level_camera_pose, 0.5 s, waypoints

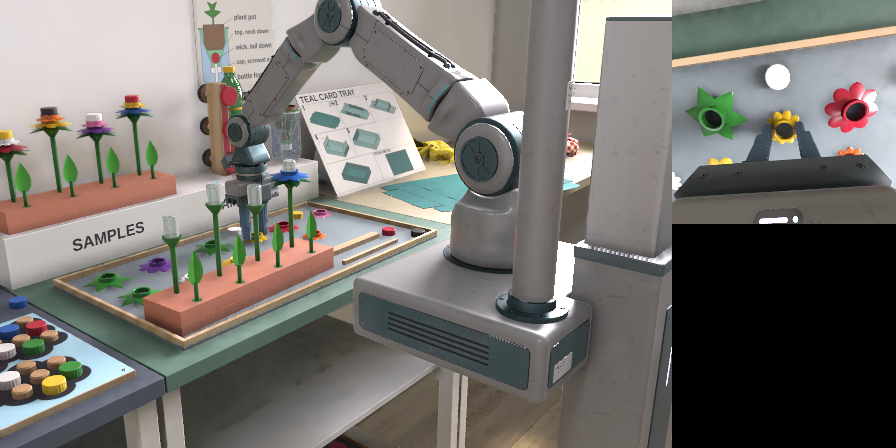R -183 461 1426, 2 100 0, 69 -1 73, 33. Base. Camera 1267, 0 30 95, 100 1 0
R454615606502600500569499573033 B500500500

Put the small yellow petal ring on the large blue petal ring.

R462575588501600500534500594030
